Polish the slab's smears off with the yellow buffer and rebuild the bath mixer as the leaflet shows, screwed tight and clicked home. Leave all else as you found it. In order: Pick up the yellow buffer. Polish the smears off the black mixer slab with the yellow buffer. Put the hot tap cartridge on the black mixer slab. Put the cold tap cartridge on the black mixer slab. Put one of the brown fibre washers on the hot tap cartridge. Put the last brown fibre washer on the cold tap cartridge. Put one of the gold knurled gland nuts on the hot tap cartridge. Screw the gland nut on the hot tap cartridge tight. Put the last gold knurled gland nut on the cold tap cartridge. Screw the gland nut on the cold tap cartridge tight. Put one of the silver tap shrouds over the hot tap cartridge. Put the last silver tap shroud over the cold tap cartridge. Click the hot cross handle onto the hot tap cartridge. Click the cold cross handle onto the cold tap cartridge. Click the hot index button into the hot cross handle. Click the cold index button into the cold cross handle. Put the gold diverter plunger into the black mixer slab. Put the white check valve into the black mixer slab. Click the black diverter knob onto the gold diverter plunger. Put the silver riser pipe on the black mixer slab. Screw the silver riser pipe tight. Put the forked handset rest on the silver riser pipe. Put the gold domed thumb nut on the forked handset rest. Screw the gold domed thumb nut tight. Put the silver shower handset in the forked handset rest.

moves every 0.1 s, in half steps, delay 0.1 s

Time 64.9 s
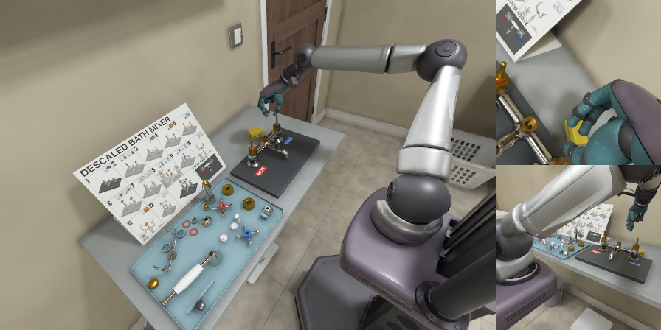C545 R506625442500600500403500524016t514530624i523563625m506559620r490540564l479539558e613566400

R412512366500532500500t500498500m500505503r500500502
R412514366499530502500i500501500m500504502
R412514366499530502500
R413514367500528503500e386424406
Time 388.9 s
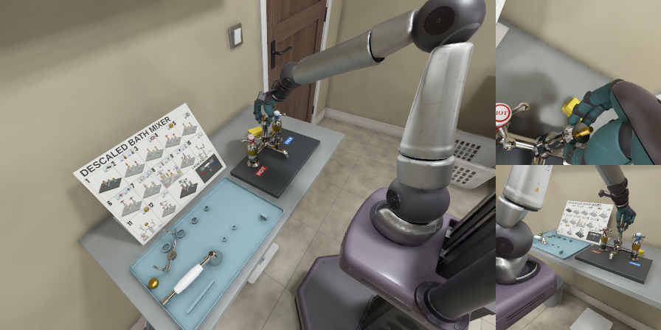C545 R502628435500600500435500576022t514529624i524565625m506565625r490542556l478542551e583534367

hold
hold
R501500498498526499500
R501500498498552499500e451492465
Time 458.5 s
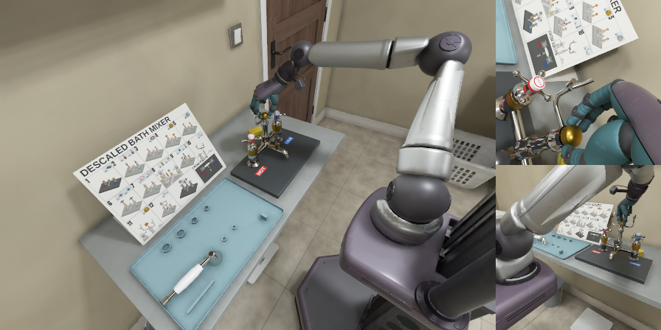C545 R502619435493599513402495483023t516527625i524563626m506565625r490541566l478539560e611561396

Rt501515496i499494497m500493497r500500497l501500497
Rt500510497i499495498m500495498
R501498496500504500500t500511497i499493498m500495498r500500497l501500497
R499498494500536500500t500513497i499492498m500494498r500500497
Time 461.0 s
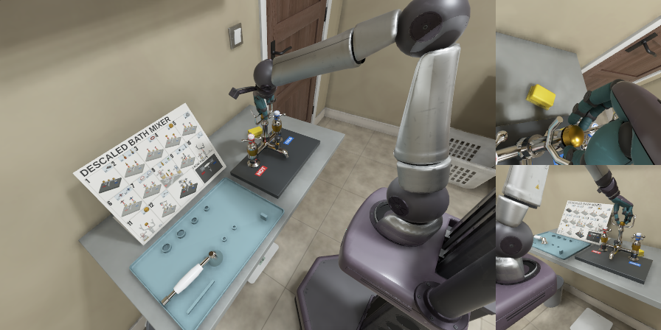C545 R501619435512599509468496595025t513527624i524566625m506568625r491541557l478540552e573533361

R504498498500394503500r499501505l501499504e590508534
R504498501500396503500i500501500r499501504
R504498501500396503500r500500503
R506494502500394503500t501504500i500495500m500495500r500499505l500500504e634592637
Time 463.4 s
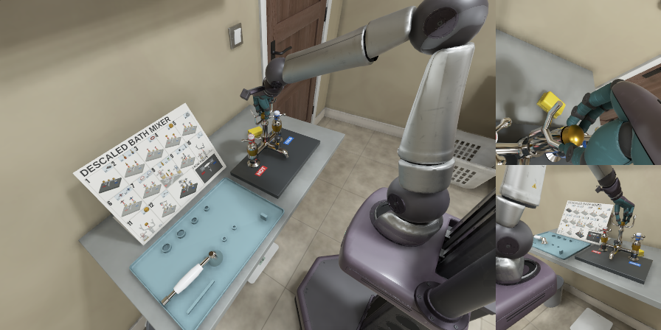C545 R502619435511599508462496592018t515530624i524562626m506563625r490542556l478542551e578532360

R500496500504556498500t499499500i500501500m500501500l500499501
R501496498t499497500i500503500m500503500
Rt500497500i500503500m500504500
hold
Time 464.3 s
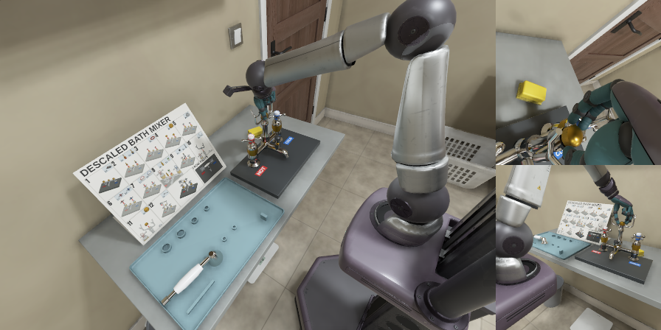C545 R501619435514599506494495600027t514526624i524568626m506568626r490541559l478540554e569534361

R508498496499392502500l500500503e578484487
R507498498500392500500r500500504e581494510
R506498499502398501500l500500502
R504500501502400501500
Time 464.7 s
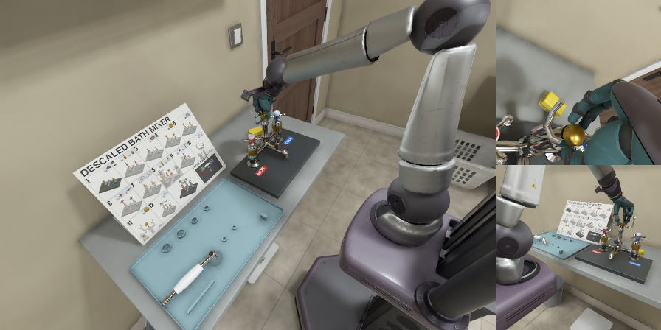C545 R502619434510599511445496583028t515525624i524568626m506568626r490540565l478539558e579532360

R504498501500400503500r500500501e619552605
R506494502500398503500t500504501i499494500m500494500
R505490504499392504500
R506490505499384504500t500504500i500493499m500494499
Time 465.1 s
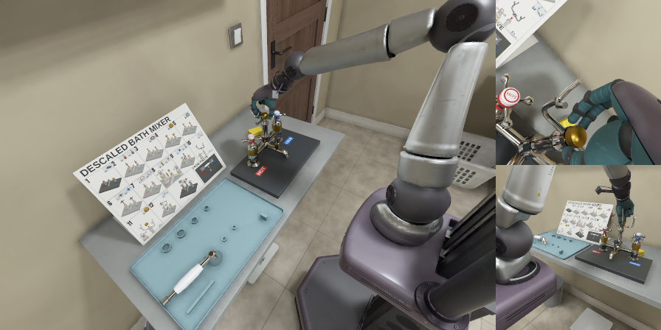C545 R502620434503599514408497540026t515526624i524567626m506567626r490540566l478539559e596538374

R508492503499402504500t500501499i500493499m500499499
R506496502499438504500t500503499i500498500m500498499
Rt500510497i499495498m500495498r500500499l501500499
Rt501517496i498491497m500491497r500500497l501500497
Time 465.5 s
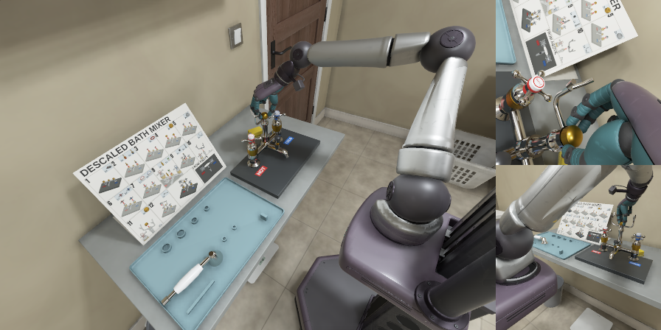C545 R502619435493599513401495485021t516528624i524563626m506564626r490540566l478539559e610559395

Rt501515496m500492497
Rt501516496i498490497m500492497r500500497l501500497
R501496498500510500500t501514496i498491497r500500497l501501497
R501496496500544500500t501516496i498490497
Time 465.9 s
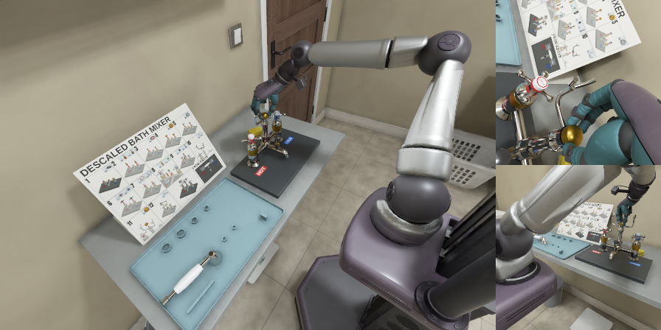C545 R502619435492599513402495481018t516530624i524562626m506563626r490540563l479539556e610560396

R499498494501582498500t501515496r500500497l500500498
R499498494501604498500t502517495i498489496m499491496l500500498
R498500496500606500500t503519494m499490496r500501497
R500498497502602501500t504520494i498488496m500489496l500501498e378404360
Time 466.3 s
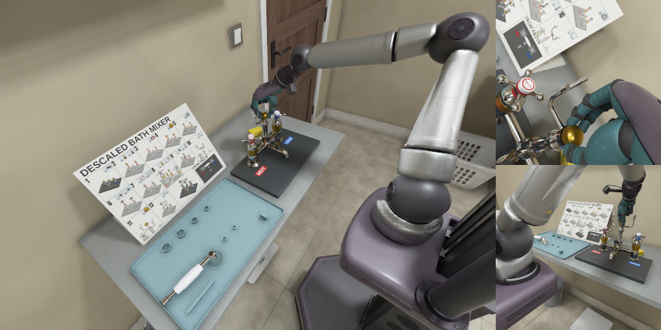C545 R502619435499599514402496518018t514530624i524562626m506563626r490540559l479539553e604546383

R500498497502598501500r500501498
R500496497502596501500r499501498l500501499
R500496497502596501500
R500496500503604500500e419496470
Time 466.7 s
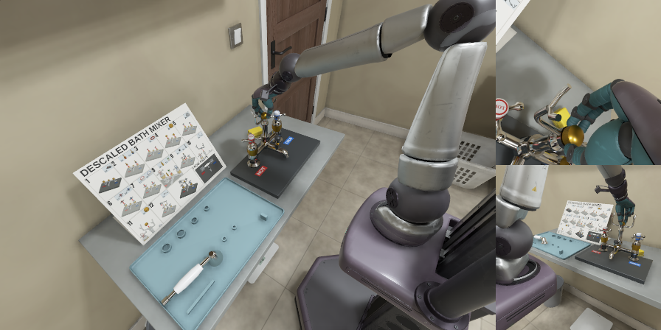C545 R502619435506599512427496569017t513530624i524561625m507563626r490541557l479541551e585532363

R500496500503616500500t505519494m499489495r500502499l500501500
R500496500504604498500t502510497i499494498m499494497r500501500
R498496499504568498500t499500500i500499500m501500500r500499500l500499500
Rt499498500i500502500m501502500r500499500l500499500
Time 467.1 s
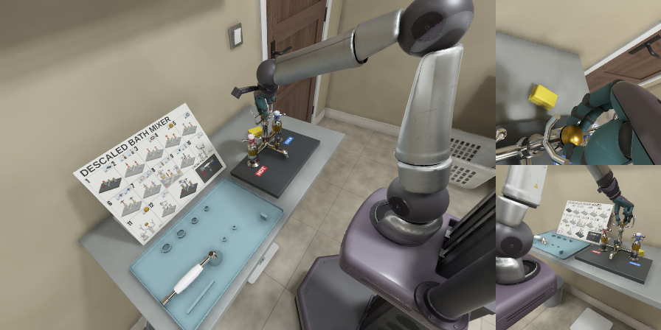C545 R502619435512599506480496598017t515530624i524562626m506563626r490543556l478542551e571533360

R501496498t500496500i500504500m500504500
Rt501495499i499506499m499504499r500499502l501500502
Rt501497500m499503499l501499505
R503500500500500500500i500502500r500499506l500500504
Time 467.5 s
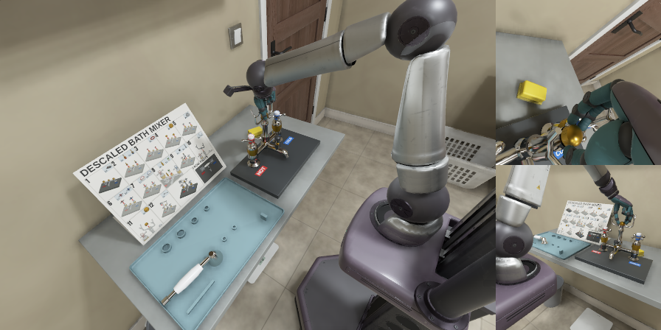C545 R501619435514599506494495600026t514526624i524567626m506568626r490541557l478541552e568534361

Rm501500500l500499502
R504500498500478500500t501500500m500499500r500500503l500500502
R504500498500436500500m500499500r500500502
R505500496500402500500r500500502l501500502
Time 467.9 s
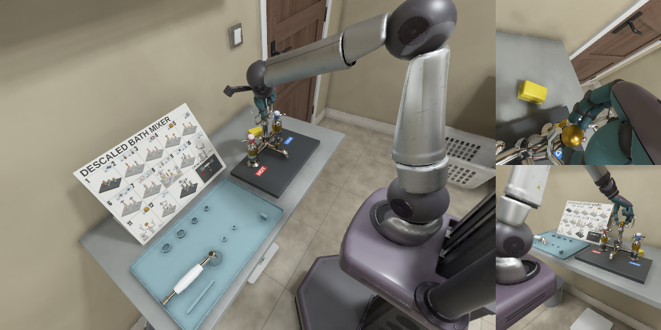C545 R501619435514599506491495599029t514525624i524569626m507569625r490540562l478540556e569534360

R505498496499392502500r500500502e576488496
R505498496500398503500r500500502l500500502
R504498501500404503500r500500502l500500502
R504500501502404501500e603532582
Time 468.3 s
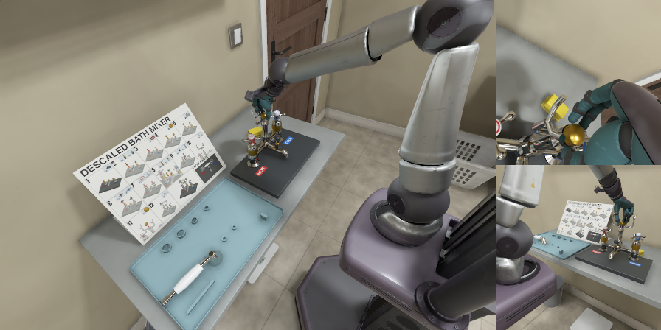C545 R502619434509599512439496579029t515525624i524569626m506568625r490540565l478540558e580531359

R504496501500404503500
R506494502500400503500t500505500i500494500m500495500
R506490502499388504500
R508492503499384504500t500505500i500494500m500495500
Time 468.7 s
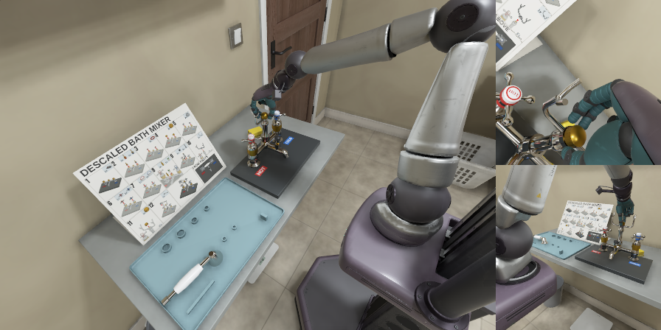C545 R502620434502599515406497535027t515526624i524567626m506567625r490540566l478540559e597539375

R508494503499414504500t500499500i500494500m500501500
R506496502499452504500i500496500m500501500
Rt500508498i498494498m500496498r500500499l501500499
Rt501516496i498491497m500491497r500500497l501500498
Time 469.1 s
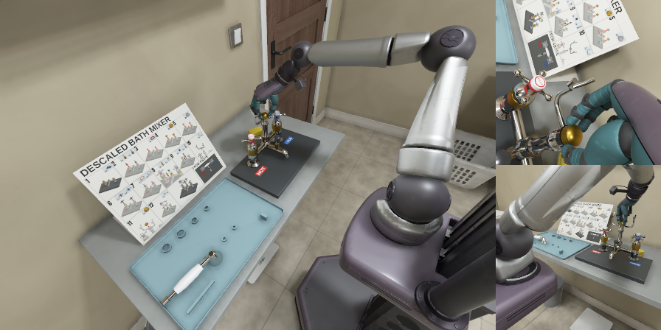C545 R502619435492599513402495483022t516527625i525563627m506566626r490540566l478540560e609558394

R501498498t502521493i498488495m500489496l501500497
Rt502519494r500500497
R500498497500524500500r500500497l500500498
R498498496500564500500r500500497l500500498
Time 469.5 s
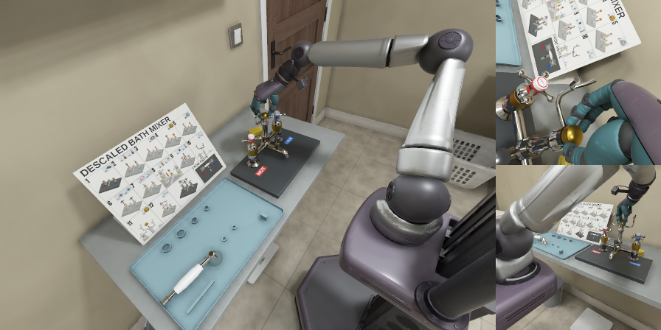C545 R502619435492599513402494481018t515530624i525562626m507564625r490540563l479540557e610559395

R496498495500598497500t502517495i497490497m499492497r500500497l500500498
R496500495501608498500i497489497m499491497r500500497l501501498
R497500498502602501500t503519494m499491496l500501498e385394358
R498498499502596501500r500501498l500501498
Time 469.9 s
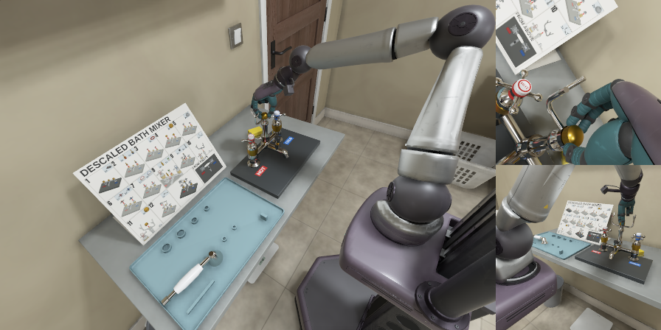C545 R502619435500599514403496525018t514530624i524562626m506563625r490540559l479540554e601542379

R500498500502594501500r500501498l500501498
R498498499502592501500e404472421
R498496499502594501500
R500498500502606501500i498489496r499501499
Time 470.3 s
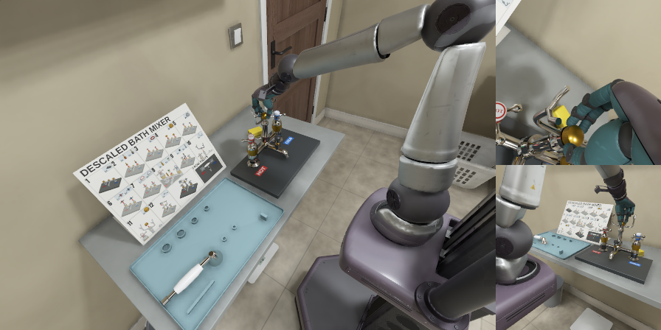C545 R502619435507599512431496572018t514530624i524562626m506563625r490541557l479541552e582532360

R499498502503616500500t503516495i498491497m500492497
R500496500504594498500t501507498i499496499m500497499r500501500
R500496500504556498500t500499500i500501500m500501500r501499500
Rt500497500i500503500m500503500
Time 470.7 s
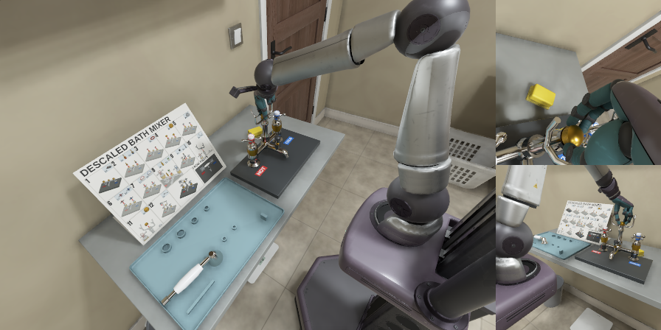C545 R501619435512599506484496599019t515530624i524563626m506564625r490542556l478541551e570533359

Rt500496500i500504500m500504500
hold
R501500498t500499500i500504500m500501500r500499502l500499501
Rr500499504l501497503
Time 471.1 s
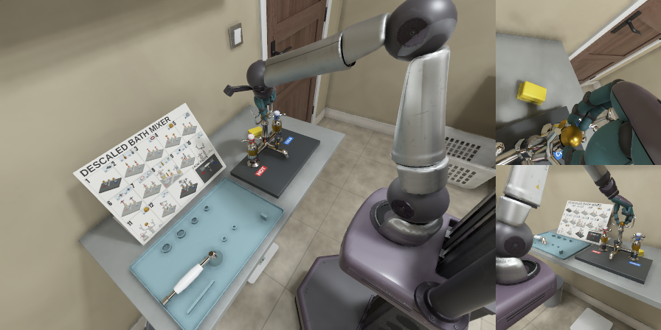C545 R501619435513599506494494600027t514526624i524567626m506568625r491541557l479541551e567534359

R501500498500498500500t501500500i499501499r499501505l500498505
R502500497500466500500r499501505l500500504
R505500496498424499500m501500500r499500504l500500503e557484489
R508500496498396499500r500499503l501499502
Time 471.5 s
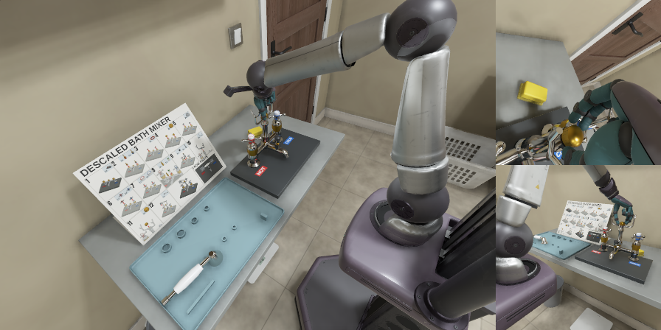C545 R501619435513599507490495599028t515526624i524569625m506568625r490541562l478539556e568533359

R508498499500392500500r500500502l500500502
R506498499500398503500r500500502l500500502
R504498501500404503500e590516557
R504498501500406503500
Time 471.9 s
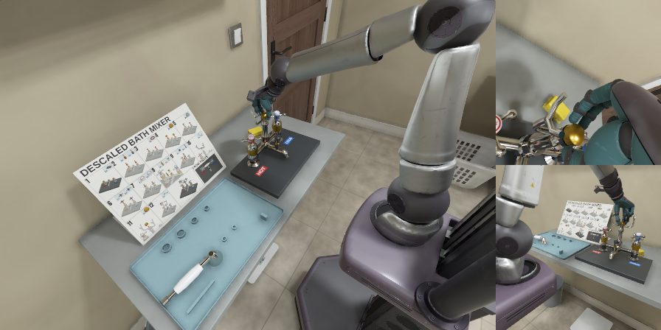C545 R502619434509599512436497576028t515526624i523569625m507568625r490540565l478539559e580531359

R505496504500404503500
R506494502500396503500t500504500i500496500m500495500e629596641
R506492502499384504500
R508492503499392504500t500504500i500496500m500495500
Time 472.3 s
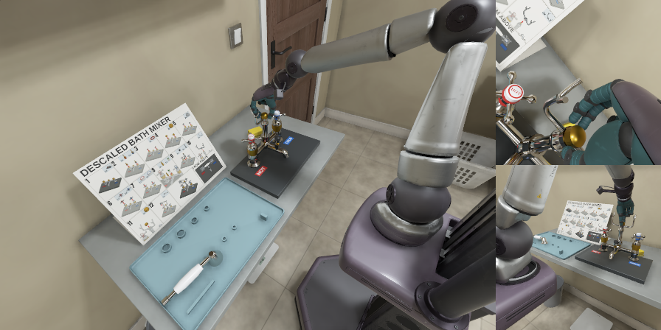C545 R502620435502599515405497530026t515526624i523568625m507567625r490540566l478539559e598540376

R506492505499426504500t500499500i500496500m500499500
R504496501499462504500i500496500
Rt500503500i500499500m499497499
Rt500511498i499496499m499494498r500501498l501501499
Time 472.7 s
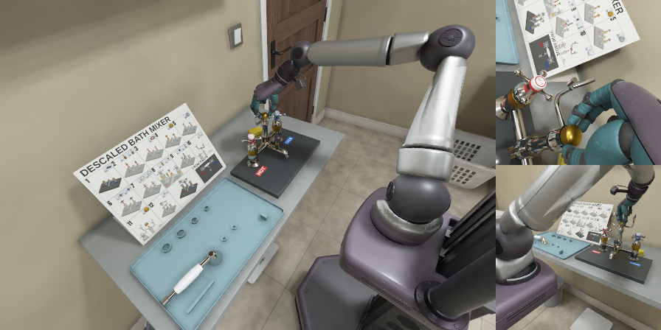C545 R502619435493599513402495482022t515527624i524564626m507564626r490540566l478539559e609557394

R502498497500500500500t501515496i499494498m499492497r500500497l501500497
R501498498500504500500m500492497r500500497l501500497
R500498497500536500500t501514496i499492498m500491497r500500497l501500497
R498498496500576497500r500500497
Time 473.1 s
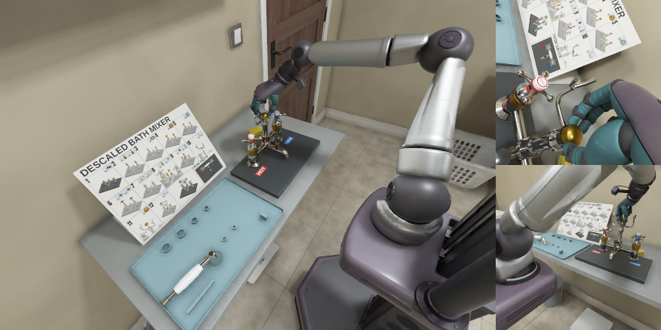C545 R502619435492599513402494481018t515530624i524564625m506563626r490540563l479539557e609558395

R498500493501602498500r500500497l500500498
R496500495501604498500t501515496r500500497l500500498
R498500496502598501500t502517495i499492497m500490496l500500498
R500498497502594501500t504520494i499491497m500489495r500501497l500501498
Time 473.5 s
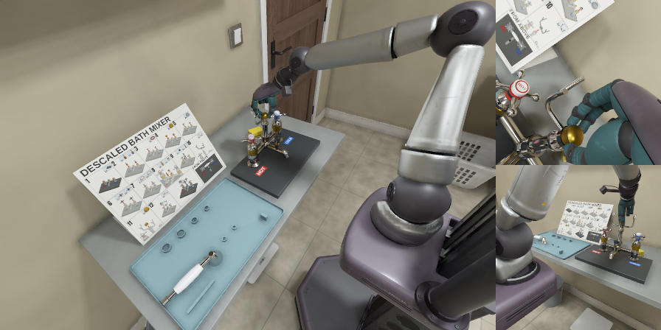C545 R502619435500599514404496529018t514530624i524562625m506563626r490540560l479539554e599540377

R500498497502590501500l500501498e396458402
R500496497502590501500i498492498
R500496497502592501500t506520493r500501499l500501499
R498496499503602500500
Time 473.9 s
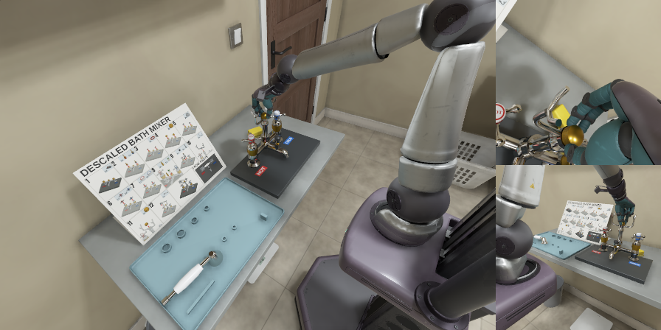C545 R502619435507599512433496574017t513531624i524562625m506563626r490541557l479540552e581531359

R497498500503612500500t504516495i498492497m499490496
R497496500503590500500t501506499i499496499m500495499e437520519
R498496499503554500500t498499500i501500500m500501500r500499500l500499500
R501496498501522498500t499497500i500502500m501503500
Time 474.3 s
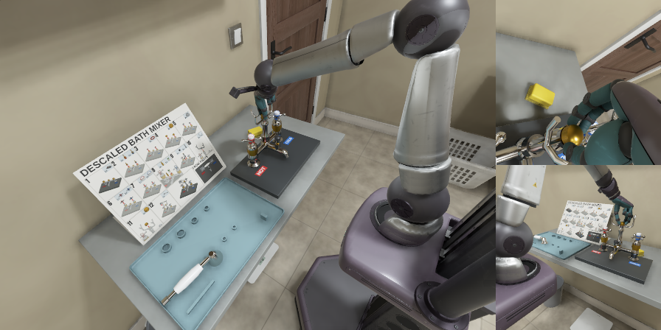C545 R501619435512599507485495599018t514530624i523563625m506563626r490542557l478541551e569533358

Rt500496500i500505500m500504500
Rt500496500m500503500
Rm500502499
Rr500500502l501500502
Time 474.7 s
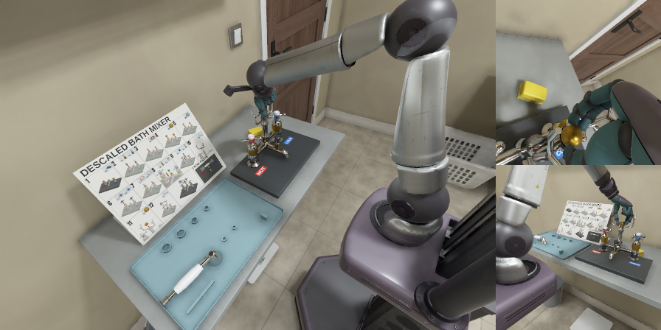C545 R501619435513599506494495600027t513526624i524568626m506568626r490541557l478540551e567534359

R503500500500496500500t501500500r500501504l501498503
R503500500500464500500r500500504l501499505
R504500498500424500500
R507500498500398500500t501500500r499500502l500499502
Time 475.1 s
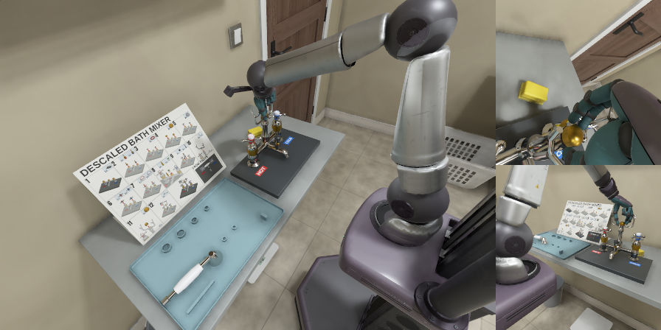C545 R501619435513599506489495599029t514525624i524568626m507569625r491541560l479539555e568533359

R506498495500396500500r499500502l500500502
R506498499502402501500r500500502e576500526
R504498501502406501500r500500502
R504498501500406503500r500500502l500500502
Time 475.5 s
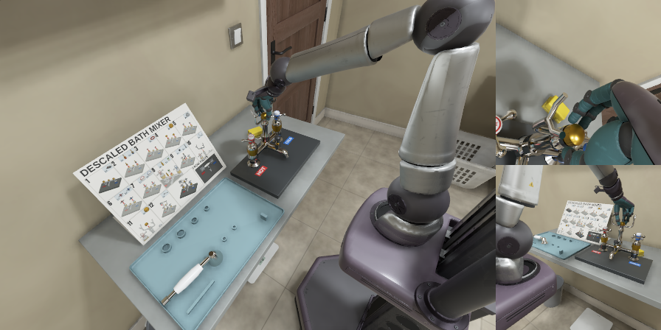C545 R502619434509599512437496577029t515525624i524568626m507569625r490541563l479539558e579531358

R504496501500406503500r500500502
R504494501499400504500t500505500i500494500m500495500r500500502e625584632
R506492502499388504500
R508492503499388504500t500505500i500494500m500495500
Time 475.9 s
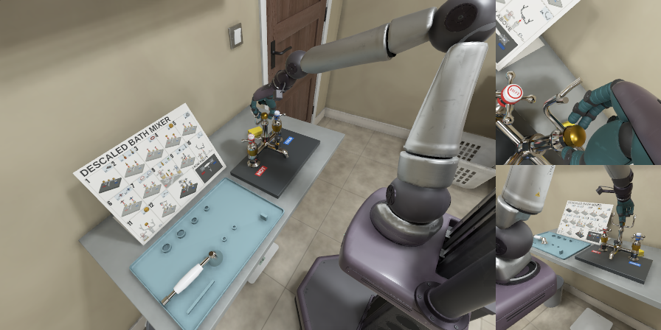C545 R502620434502599515406497533026t515526624i524567626m507568625r490541565l478539559e596538374

R508492503499418504500t500499500i500494500m500499500
Rt500502499i500498499m500499499
Rt500510497i499494497m500495498r500500499l501501499
Rt501517495i498490496m499492497r500500497l501500497
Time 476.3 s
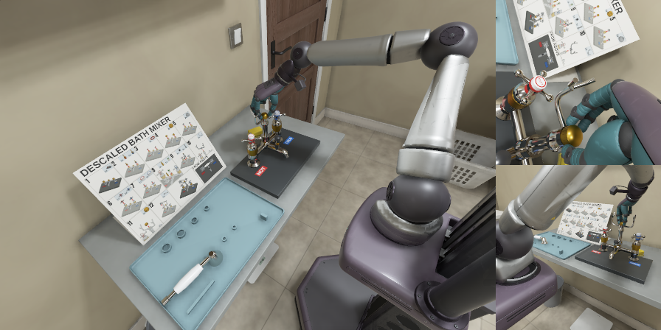C545 R502619435493599513402495483022t516527625i525563627m507565625r490541566l478539560e608555393

Rt501520494i497488496m499490496l501500497
Rr500500497l501500497
R500496497500530500500i498488496r500500497l501501497
R497498498500572500500
